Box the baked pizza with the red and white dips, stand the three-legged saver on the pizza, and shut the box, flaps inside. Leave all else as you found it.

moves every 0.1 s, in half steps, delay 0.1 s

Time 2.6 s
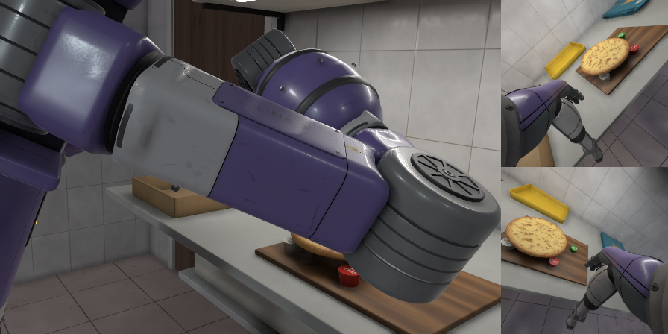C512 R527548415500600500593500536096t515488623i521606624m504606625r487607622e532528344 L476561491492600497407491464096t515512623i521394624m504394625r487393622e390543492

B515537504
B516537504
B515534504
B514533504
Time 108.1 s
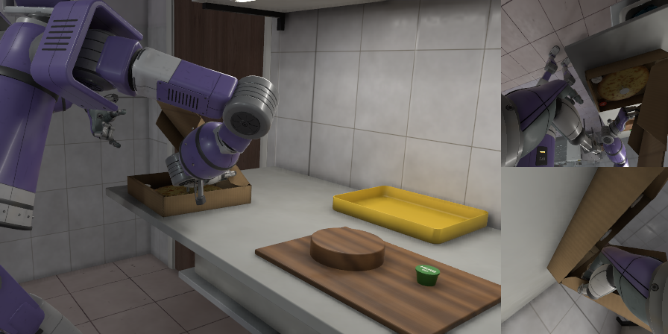C512 R488572565582501557446535577000t515540624i520554627m505551623r487548620e500518474 L403546596575497433513403519060t515504625i515402626m506456574r490460566e305525595

Li501499500m500500502
Lt500503500i502497500m499497518r500501509
Lt500506499i504494499m498478540r499495532
Lt500507499i505494499m498456544r497464552
Lt500505499i504496499m499448529r498437542
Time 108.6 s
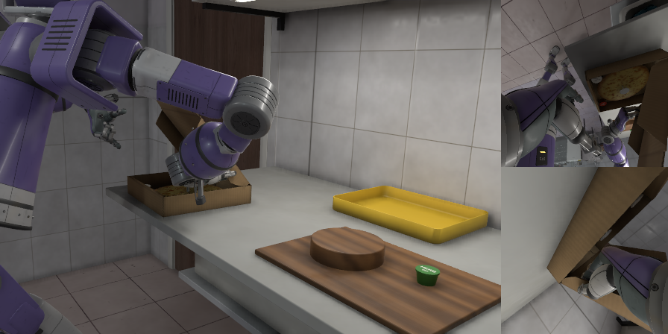C512 R488572565582501557446535577000t515540624i520554627m505551623r487548620e500518474 L403546596574497433513403519072t515508624i518398625m505445608r489459591e305525595

Lm500460509r499449520
Lm500479501
Lm500491499r500488498
Lr500491498
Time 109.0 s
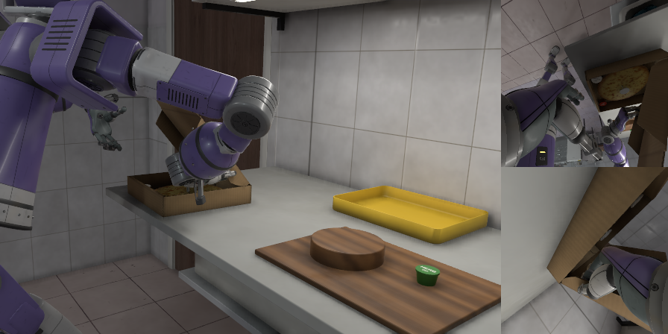C512 R488572565582501557446535577000t515540624i520554627m505551623r487548620e500518474 L403546596574497433513403519096t515512623i521394624m504395626r488401623e305525595

Rt496519492 L507498504t500492501i500504501m500504499r500501499
L522494512m500505500r500504500
L540490521i500505501m500506500r500505500
L557484528t500497501m500502501r500503500
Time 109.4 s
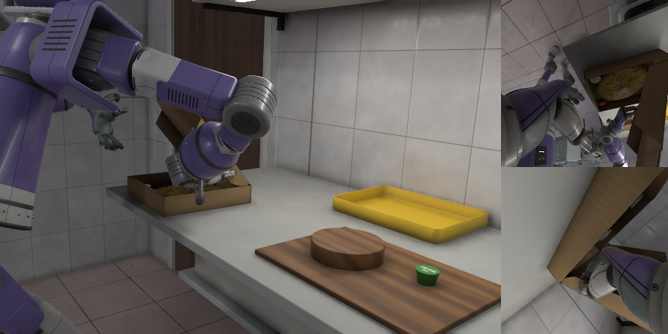C512 R488572565582501557446535577000t515540624i520554627m505551623r487548620e500518474 L406545598574497433513403519092t515505624i521398625m504398625r488399622e310526597

L568482533t500492501i500505501m500503500
L569480535t499500500i500502500m500503500
L562484531t500496500i500501500m500502500
L548488523t500504499m500501500
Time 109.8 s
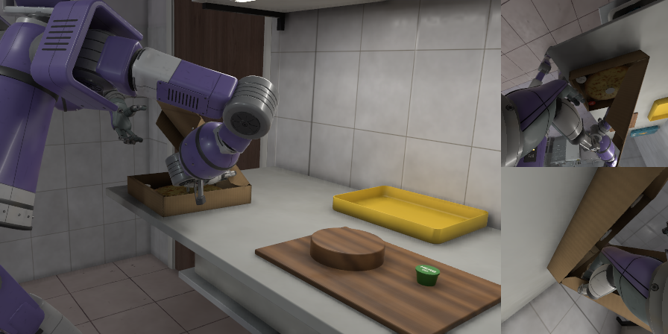C512 R488572565582501557446535577000t515540624i520554627m505551623r487548620e500518474 L420541605574497433513403519083t515501625i521403626m504402625r488402622e326527603

L529492514
L512496508
hold
L500500500501500498500
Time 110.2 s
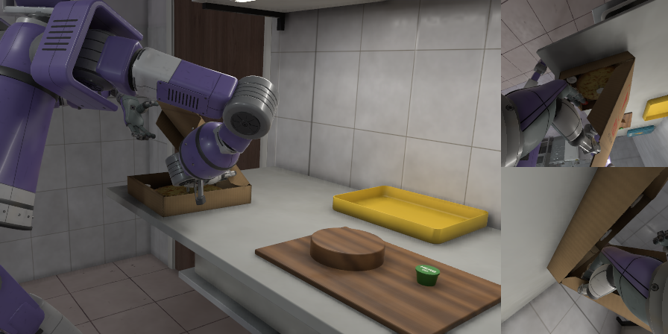C512 R488572565582501557446535577000t515540624i520554627m505551623r487548620e500518474 L426540607574497433514403519086t515503624i521403626m504403625r488402622e331526604

hold
hold
L512488501497502505500
L525480500493504511500
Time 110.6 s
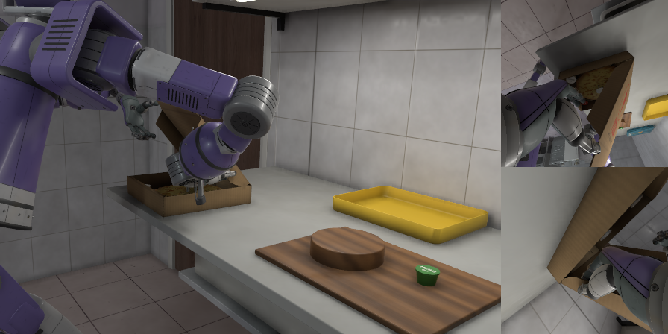C512 R488572565582501557446535577000t515540624i520554627m505551623r487548620e500518474 L426540607574497433513403519086t515503624i521403626m504403625r488402622e332526604

L531484486495504509500
L529494469
L527498460
L524500463501500498500
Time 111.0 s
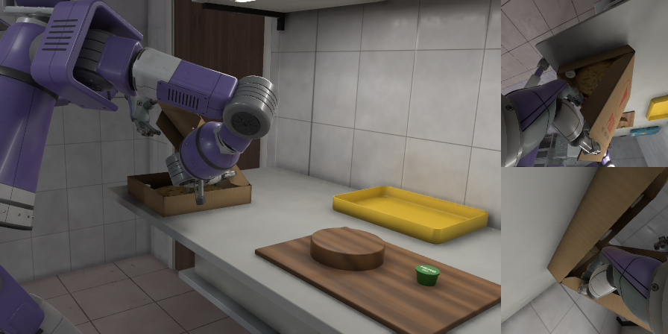C512 R488572565582501557446535577000t515540624i520554627m505551623r487548620e500518474 L432537603573499431519404522086t515503624i521403626m504403625r488402622e337525605

L518502478505502489500
L508502492512504480500
L502502501517504474500
L501502502518504472500
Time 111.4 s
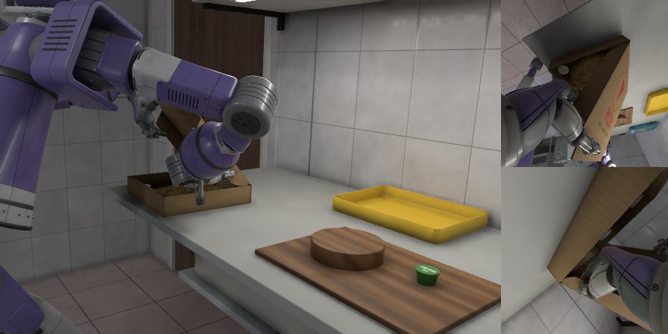C512 R488572565582501557446535577000t515540624i520554627m505551623r487548620e500518474 L435537598571496430509402516086t515503624i521403626m504403625r488402622e336528604

L501502502515502475500
L501502502510502484500i500500499
L499502502506500491500
hold
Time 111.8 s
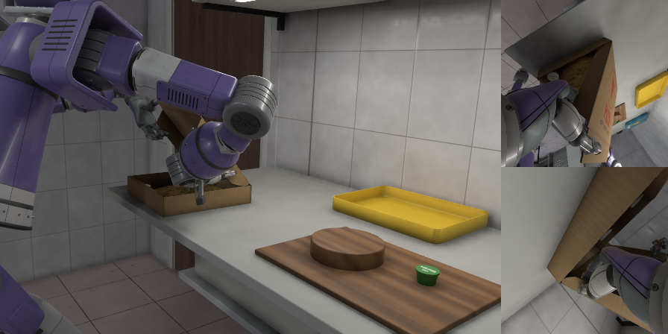C512 R488572565582501557446535577000t515540624i520554627m505551623r487548620e500518474 L435537598569492428494400506087t517504624i520403625m504403625r488402622e334531602

Li502500500
L502500501t497500500
Lt497500501
Lt497499501
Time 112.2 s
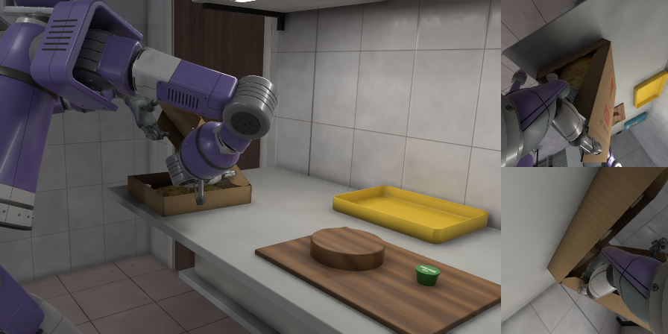C512 R488572565582501557446535577000t515540624i520554627m505551623r487548620e500518474 L435537599569492428494400505088t516505624i520402625m504403625r488402622e334531602

R500500500500500500500 Li502501501
hold
Lt497496500
hold
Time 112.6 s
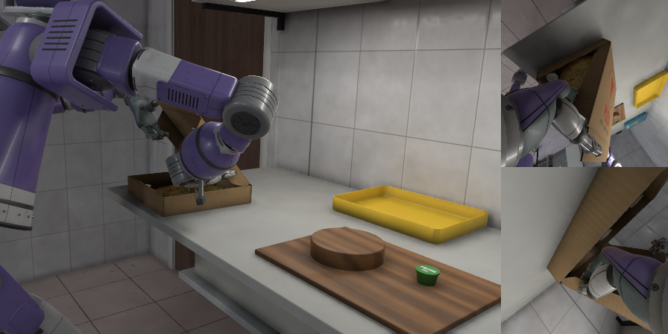C512 R488572565582501557446535577000t515540624i520554627m505551624r487548620e500518473 L435537599569492428494400506088t516504624i521402625m504403625r488402622e334531602

R500500500500500500500 Lt497496500
Li502503500
Lt497497500
hold
Rt497513495i500488496m500499500 Li501501501
Rt499504499i500497499m500499500
Rt500499500i500501500m500501500r500501500
Rt500499500i500501500m500502500r500502500 Lt496498501
Rt499498500i500502500m500503500r500503500
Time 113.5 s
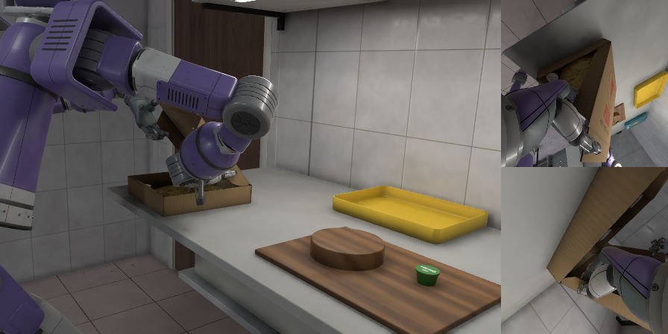C512 R488572565582501557446535577001t515538625i519556627m504552624r488549620e500518473 L435537599569492428494400506087t516504624i521402626m504403625r488402622e334531602

Rt499498500i500502500m500503500r500503500
Rt499494499i500507499m500506500r500509500 Lt496496500
Rt500489499i500511499m500511501r500514501 Lt499495501i500502501m500501500r500505500
Rt500492499i501507499m500509501r500512501 Lt500492501i500505501m500503500r500506500
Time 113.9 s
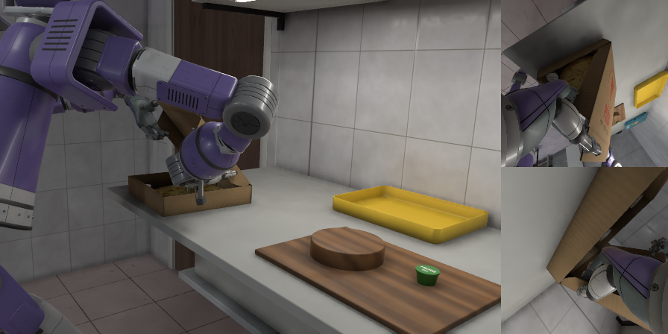C512 R488572565582501557446535577010t515534624i520561626m504558624r487555620e500518473 L436537599569492428494400506087t515504625i521402626m504403625r488402622e334531602

Rt500496500r500507501 Lt500489501i500508501m500504500
Lt499490501
Lt498493501i501504501r500501500
R498500499r500501500 Lt497497500i501501500m500499500
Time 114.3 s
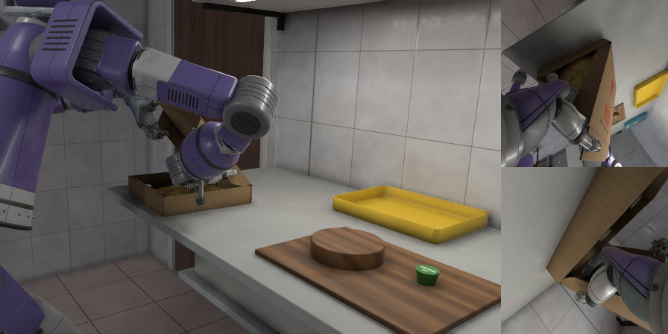C512 R488572565582501557446535577022t515528624i520566625m504565625r487565621e500518473 L435537599569492428494400506080t517500625i520405626m504406625r488408622e334531602

R483502502498500499500 Lt497499500i501501500
R469504500 Lt497500500i501501500
R460504493 Lt498500500i501500500m500499500
R459502485t500501500 Lt498500500
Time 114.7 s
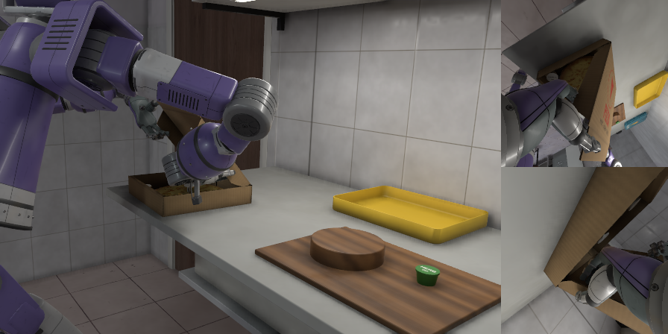C512 R483573565582501557446536576023t515527624i520566625m504565625r487566621e500520476 L436537599569492428494400506083t516503625i520404625m504405625r488408622e334531602

R456500478 Lm500499500
R458500470t500502500 Lt498500500i501500500
R467502462
R485500455e500496477 Lt499500500
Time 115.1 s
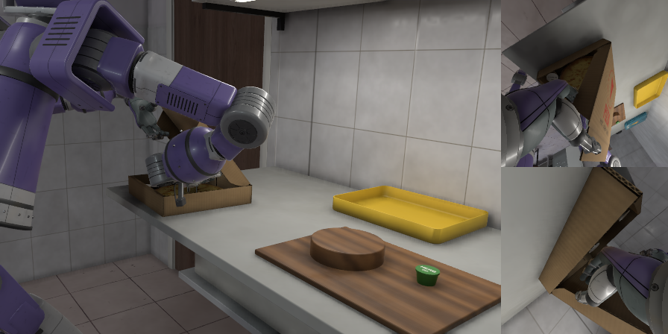C512 R473573558582502557446536576022t515528624i520566625m504565625r487566621e499524475 L436537599569492428494400505086t515504624i521403625m504405625r488408622e334531602

R515500444
R536498441
R534500449
R527500462
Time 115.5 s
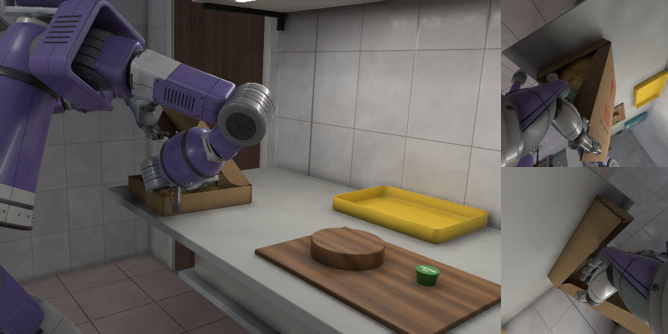C512 R478572547582501557446536576022t515529624i520566625m504565625r487566621e498518463 L436537599569492428494400505086t516504624i521403625m504405625r488408622e334531602

R515500481
R505500495
hold
hold
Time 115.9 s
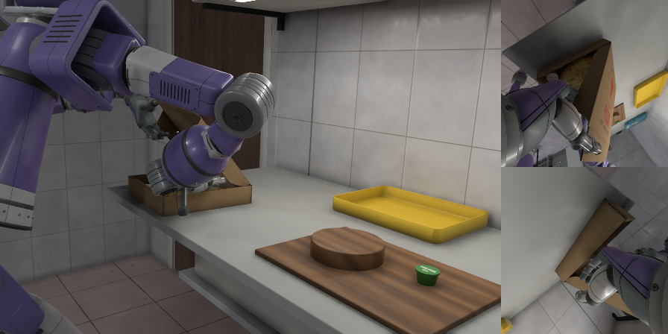C512 R480572544582501557446536576022t515529624i520566625m504565625r487566621e498516460 L436537599569492428494400505086t516504624i521403625m504405625r488408622e334531602

R516494500498506508500t500496500i501503500m500504501r500503500 L493508496504502493500
R534486503498514516500t500491500i501509500m500509501r500509500 L486518492507502489500
R550480507498520524500t500486500i500513500m500514500r500512500 L482522489508500488500
R558478509497522528500t500483500i500516500m500516500r500514500 L482522491508500488500
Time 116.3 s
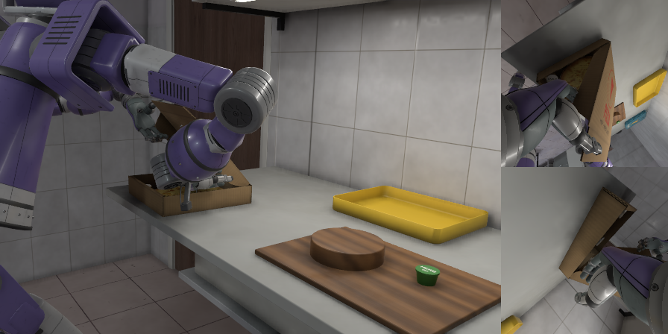C512 R489570545587514547451530582044t515517625i521577626m504577625r487577622e498512456 L433541597568490427487401501086t516504624i521403625m504405625r488408622e330533600

R557476513496524530500t500482500i500517500m500517500r500516500 L484524491509500488500
R547478517496524530500t500482500i500517500m500517500r500518500 L484524491509502488500
R539478523496524530500t500483500i500517500m500517500r500519500 L484524491508502488500
R534480528495524528500t500485498m500515499r500516500 L486524492508500488500
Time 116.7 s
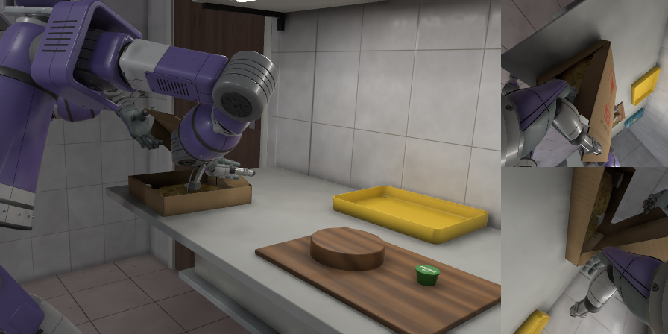C512 R498566547589533533459523588086t515496625i521598626m504597626r487597622e498507454 L429545595567489426479402496086t516505624i521403625m504405625r488408622e324537597

R529480531495524528500i500508498 L486524492508500488500
R526480534496524530500 L486524492508502488500
R522482535496524530500 L486524492508502488500
R519482536496524530500i500501500e513486543 L488526492509500488500
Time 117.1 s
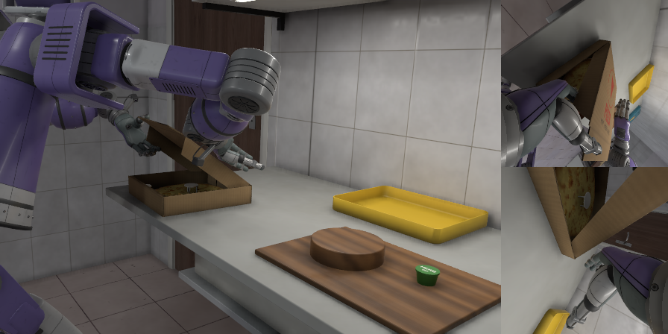C512 R504563554584552515471519594096t515488623i521605624m504606625r487606622e500505461 L426550593565487425471405491086t516505624i521403625m504405625r488408622e319540594

R515484537496524530500 L488526492509500488500
R512484539496526530500 L489524493508500488500
R509488538496524530500 L493516496
R504488538496524530500
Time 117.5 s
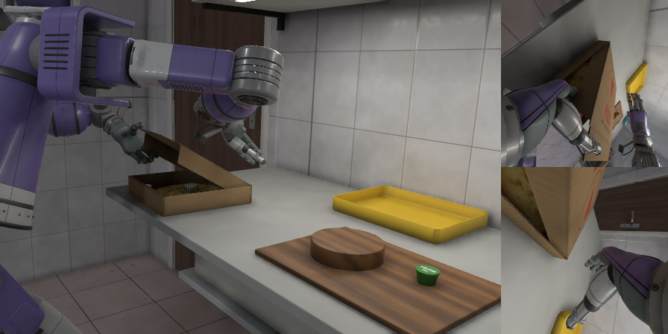C512 R506560562571570499485517597096t515488623i521606624m504606625r487606622e502503471 L424555592564486425464408486086t516505624i521403625m504405625r488408622e316543590

R497490541496524530500
R493492542496524530500
R489494542497524528500
R484498545497524528500
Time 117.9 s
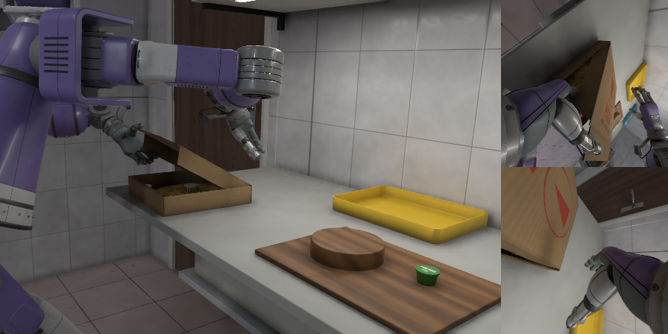C512 R504559570552584485499518598096t515488623i521606624m504606625r487606622e503501484 L424555592564486425464408486086t516505624i521403625m504405625r488408622e316542590

R477500548496524530500
R472502549496524530500e494494562
R469504547497524528500
R469504547497524528500
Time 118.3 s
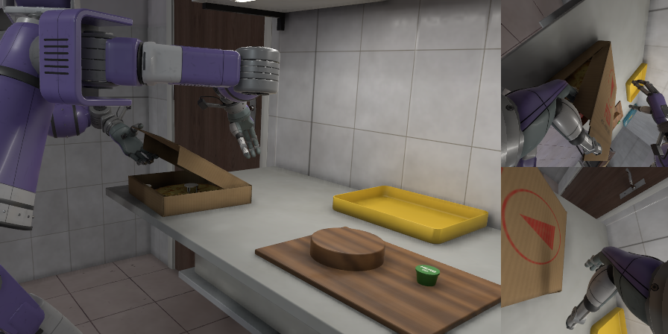C512 R497559580528592475513522597096t515488623i521606624m504606625r487606622e502501498 L424555592564486425464408486086t516505624i521403625m504405625r488408622e316543590

R469504547497524528500
R469504547496524530500
R471506546496524530500
R471506546497524528500
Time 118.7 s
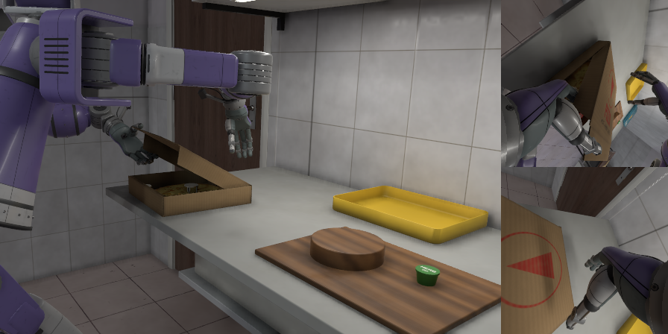C512 R489560591502595468525530592096t515488623i521606624m504606625r487606622e498503510 L424555592564486425464408486086t516505624i521403625m504405625r488408622e316543590

R470510544497524528500
R470514542497524528500
R472520542499524529500
R473526540499524529500e477518537
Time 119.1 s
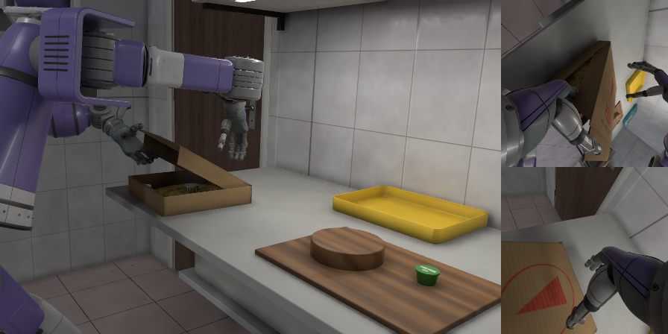C512 R482563600475591468533539586096t515488623i521606624m504606625r487606622e493507520 L424555592564486425464408486086t516505624i521403625m504405625r488408622e316543590

R473532540497524528500e474520536
R472538536497524528500e473528538
R473540532497522526500
R477538525498520524500
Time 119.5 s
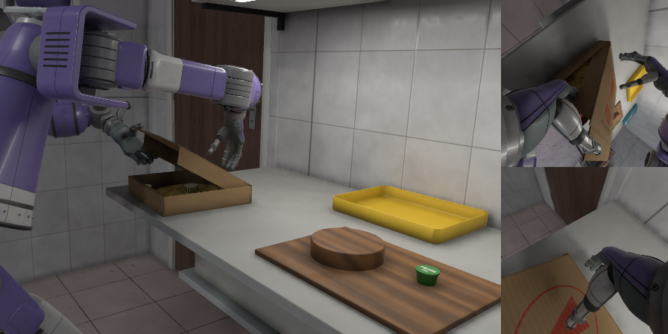C512 R475571608451583472538549578096t515488623i521606624m504606625r487606622e488512527 L424555592564486425464408486086t516505624i521403625m504405625r488408622e316543590

R482530512498512516500
R487522501498504508500
R494510498
R498504499
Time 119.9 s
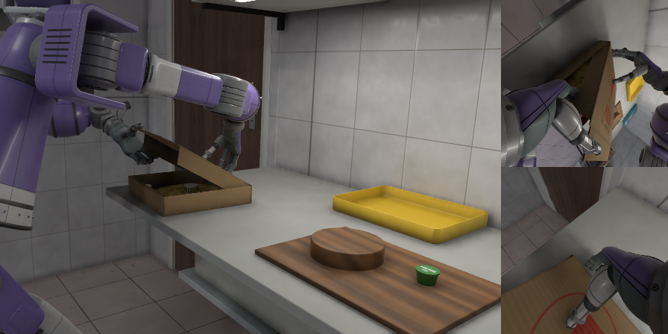C512 R472575610443578473538554575096t515488623i521606624m504606625r487606622e485516529 L424555592564486425464408486086t516505624i521403625m504405625r488408622e316543590

hold
hold
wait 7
R499500498 L500500500499500504500
R497500497499502502500 L500500500496500507500t499500500
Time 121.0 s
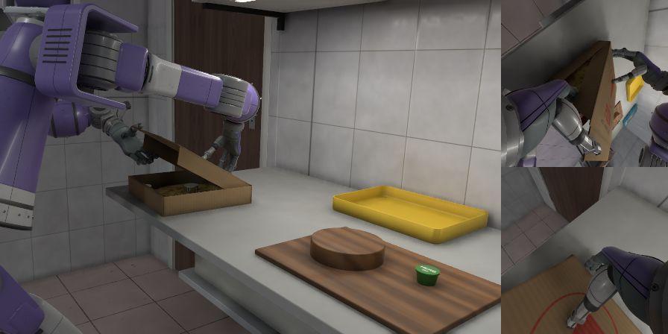C512 R472575610443578473538554575096t515488623i521606624m504606625r487606622e485516529 L424555592564486425464408486086t516505624i521403625m504405625r488408622e316542591

R497500497 L500500500494500509500t500501500i500499500m500499500r500499500
L501500498496498507500t501502500i500498500m500498500r500498500
R497500497 L501500498500500500500
L498500499504500493500i500499500
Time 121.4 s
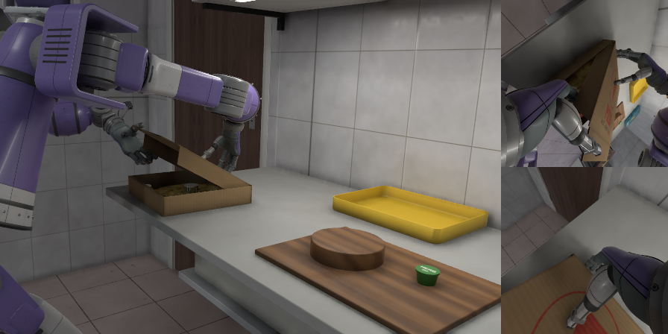C512 R471575609442577474539554575096t515488623i521606624m504606625r487606622e486516528 L424555592565487425469405489090t516506624i521401625m504403625r488407622e316542591

Rt501500500 L500506500510500484500
L501510502517502476500
L503512503520502470500t499500500
Ri500498501 L505512503520500470500
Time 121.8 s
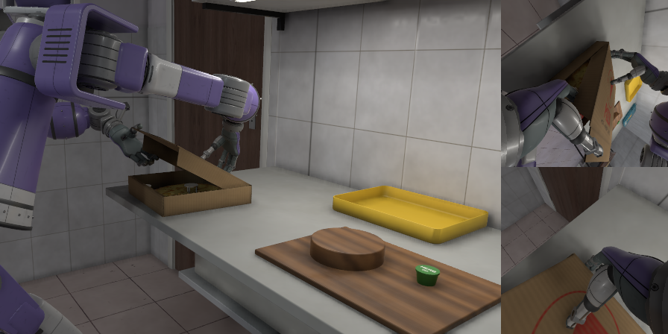C512 R471575609442577474539554575096t515488623i521607624m504606625r487606622e486516528 L424557592563485423457412482092t519508624i520400625m504403625r488406622e315545588

L508510502517500474500t495498500
L508508502514500477500t492497501
Ri501496501 L509510505514500479500t490496501
L511510507514500479500t487495501i506502501
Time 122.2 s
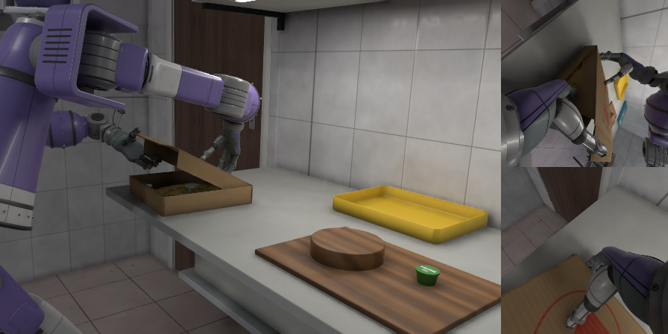C512 R471575609443578474540554575096t516488623i520608623m504606625r487606622e486516528 L424560592560483422444422473095t524511624i516399624m504403625r488406622e316550584

Ri502494502m500500501 L514510508513500483500t486493501i507502501
Rt499500500 L516510509512500487500t485492501i508502501
Ri503493503 L514506510515500498500t485490501i508503501
Ri504492503 L510502511518498509500t487488502i507503501
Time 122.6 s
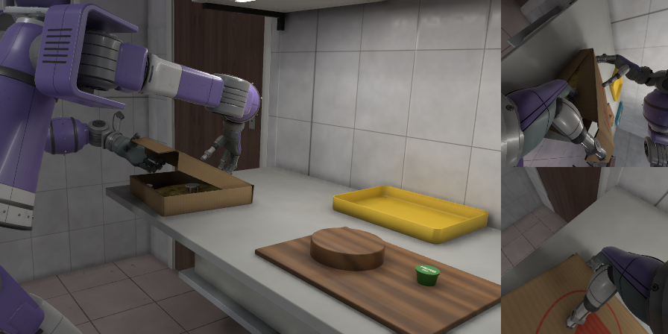C512 R472575609443578475540553574096t515488623i519609623m504607625r487606622e486516528 L426563594560483422439427469096t518513623i517399624m504403625r488406622e318552584

L505498512521494514500t489487502i507502501
Ri504491503 L501498511523490516500t491486502i508502501e482470520
Ri504490504 L497498510524486517500t494484503e474464518
R490500497499496502500i504489504m499498500 L495496509526482519500t497484503i507503501
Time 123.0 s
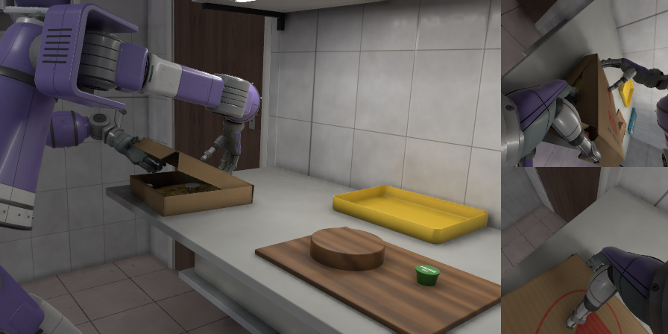C512 R472575609443578475540553574096t515488623i520609623m504607625r487606622e486516528 L426564596565502424452424457095t510511623i521399625m504403625r488406622e314545588

Ri504488504 L494494507526480519500t499484503
R492502498i503487504 L494494507526480519500t501484503i505504501
R492502500500498500500i502487504m500499500 L494492507525480521500t503483504i503504501
Ri502487504m501500500 L492492506524480519500t504483504
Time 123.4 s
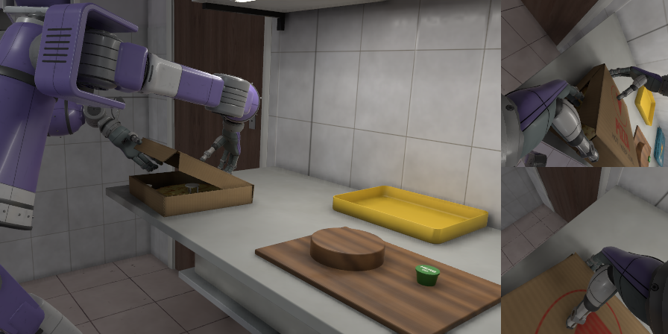C512 R472576609443578475540553574096t515488623i522608623m503606625r487606622e486516528 L424564597572525435471426440094t508510623i524400625m504403625r488406622e310538590

R490500497502496499500i502487504 L493500504529486516500t508483504
R489502495503496495500m500501500 L495508503532492513500t511484504i496498500
R489502495506498493500i501486504 L497512503535496507500t513484504i495497499
R490504497506498491500 L499516502534500503500t514484504
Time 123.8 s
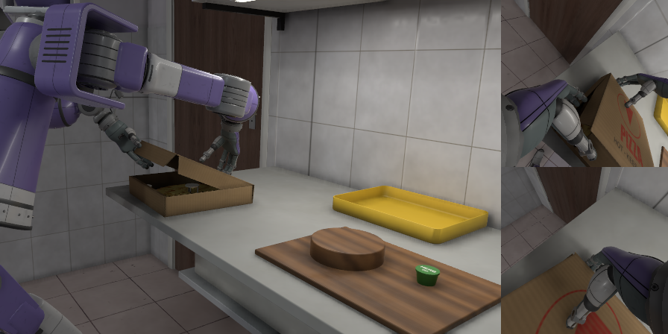C512 R471576609447581476542550576096t515488623i522608623m504606625r487606622e488515526 L422565598573544448482438423090t507507623i524402626m504403625r488406622e308537591

R488506497508496488500i501485505 L500526500532502496500t514485503
R487506494510496486500 L499534498530504487500t513486503
R486506492512496485500i501485504 L499540498531506484500
R486508492510496486500 L501536498529506483500t509487502
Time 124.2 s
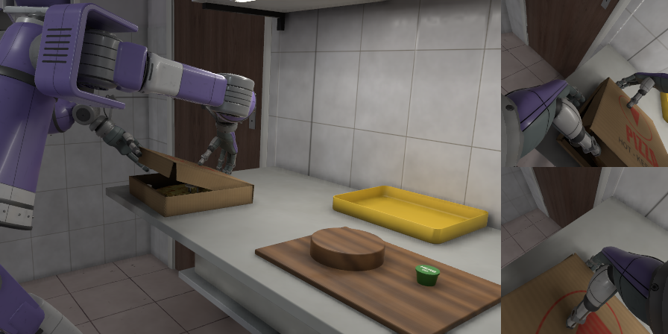C512 R470577609455588482547540579096t515488623i521605625m504606625r487606622e490515522 L421571598574551456476459412089t516505625i521400625m504403625r488406622e304540586

R489506495506498491500i501489503 L502524499519502491500t508487502
hold
Ri501492502 L505502503500498500500t505487501
Ri502493502 Lt504488501
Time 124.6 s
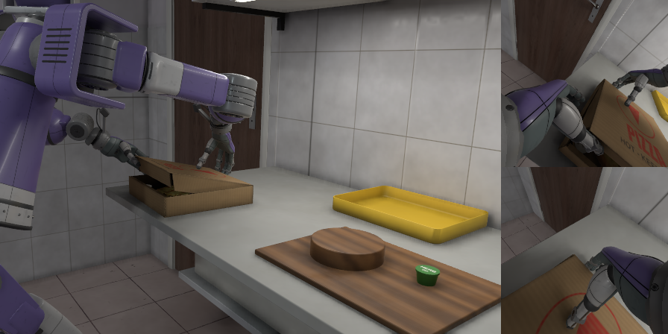C512 R470578608461591486549533580096t515488623i521601626m504606625r487606622e491515521 L421575598576551459471471409089t519505625i521400625m504403625r488406622e303541583

Ri502494502 L503500503t503488501
Rt501500500i502495502
Ri502495501 Lt502488502
Ri502495501 Lt502489502
Ri502496501 Lt501490502
hold
